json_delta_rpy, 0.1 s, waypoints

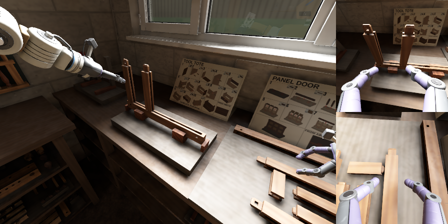R 556 -302 85, 15 50 -85, 96 -28 0, 54, tips 0 -36 146, 0 35 146. L 533 407 310, 80 -12 -59, -16 -99 -2, 58, tips 0 38 146, 0 -37 146. Base. Head 20 34. Camera 110 31 516, 77 28 -57, 34 -94 0

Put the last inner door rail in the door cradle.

{"right": {"position": {"x": -2.7, "y": 0.1, "z": -48.3}, "grip": 0.43, "thumb": {"thumb_x": 0.0, "thumb_y": -0.2, "thumb_z": 0.0}, "index": {"index_x": 0.0, "index_y": 0.6, "index_z": 0.0}}, "left": {"position": {"x": -0.1, "y": 0.1, "z": 0.0}, "grip": 0.47, "index": {"index_x": 0.0, "index_y": -1.0, "index_z": 0.0}}, "base": {"forward": -0.3, "left": -0.9, "turn_left": 0.0}, "head": {"pan": -0.3, "tilt": 0.1}}
